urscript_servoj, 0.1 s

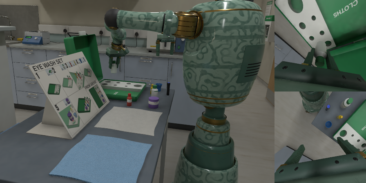R joints 108 14 -99 102 -110 99 -124, 412 -8 1052, 0 0 -100, 0 100 0, 110. L joints 102 44 -112 90 102 -71 66, 579 269 967, 29 -1 -96, 4 100 0, 36. Torso joints 356. Base. Camera -638 1033 1249, 75 -59 -30, -61 -79 3
servoj([1.8871, 0.2506, -1.7267, 1.7751, -1.9167, 1.7197, -2.1723]) # right
rq_move(0) # right
servoj([1.7825, 0.7744, -1.9479, 1.5633, 1.7779, -1.2466, 1.1514]) # left
rq_move(171) # left
set_torso([0.356])
set_base([0.000, 0.000, 0.0000])

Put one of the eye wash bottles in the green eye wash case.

servoj([1.7283, 0.6188, -1.9257, 1.2775, 1.8191, -1.2516, 1.1761]) # left
rq_move(182) # left
set_base([0.000, 0.000, -0.0002])
